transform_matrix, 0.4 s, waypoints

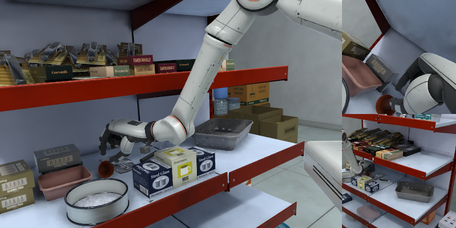R 346 764 87, 25 59 -77, 21 74 63, 8, tips 21 46 177, 22 88 178, 9 62 106, -14 57 93, -30 56 84. Camera -472 402 390, 97 16 -19, 15 -99 -5
matrix: -0.943 0.215 0.253 0.346 0.326 0.742 0.586 0.764 -0.062 0.635 -0.770 0.087; gripper: 0.008; thumb: 0.021 0.046 0.177; index: 0.022 0.088 0.178; middle: 0.009 0.062 0.106; ring: -0.014 0.057 0.093; little: -0.030 0.056 0.084

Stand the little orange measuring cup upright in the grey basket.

matrix: -0.954 0.209 0.214 0.366 0.298 0.729 0.616 0.802 -0.027 0.652 -0.758 0.052; gripper: 0.009; index: 0.021 0.089 0.178
